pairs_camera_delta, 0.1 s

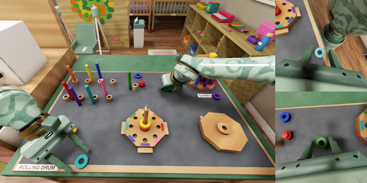R 146 -26 590, -10 24 97, 98 -15 14, 51. L -176 192 348, 53 77 36, -51 62 -59, 51. Base. Head 0 46. Camera 440, 0 -69 -73

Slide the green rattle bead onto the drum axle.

R: position x=+0 y=+3 z=+3 rotation rx=+0.0 ry=+0.0 rz=+0.1 | L: position x=+0 y=+0 z=+0 | base forward=+0 left=+0 turn_left=+0.0
